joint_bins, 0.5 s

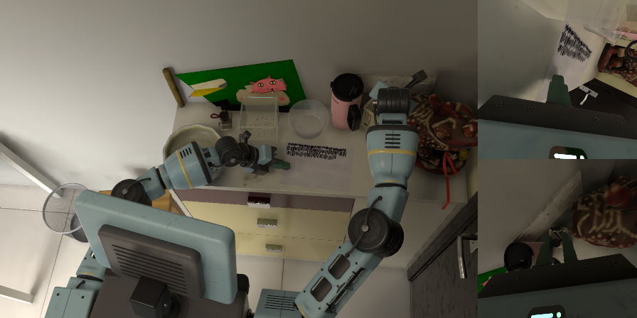R joints -37 140 49 46 -67 61 -147, 700 -503 228, 59 -11 -80, -48 -85 -23, 18. L joints 102 -4 -89 57 -73 42 -122, 566 -213 21, 11 -76 -64, 9 -63 77, 0. Torso joints 467. Camera -37 -319 1399, 40 17 -90, 12 -98 -13

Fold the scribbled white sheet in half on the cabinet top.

111 122 126 149 115 102 148 0 127 131 123 137 123 121 138 0 128
